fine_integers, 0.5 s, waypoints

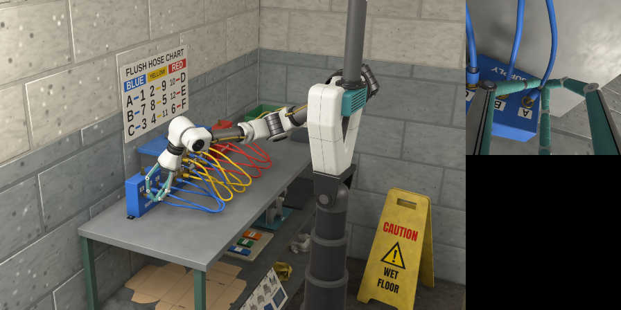R 636 119 87, 34 17 -93, -12 98 14, 3, tips 0 -12 198, 5 5 197, -2 5 196. Base. Camera -618 1538 1027, 50 -78 -38, -84 -55 1
63593,11875,8682,-1285,27767,2208,304,0,-1159,19786,458,466,19698,-211,523,19578,0,0,0

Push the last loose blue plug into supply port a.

64679,12038,8447,-1422,27860,2185,5736,0,2539,17985,-3535,-2029,17008,3392,-1973,17084,4,-5,0
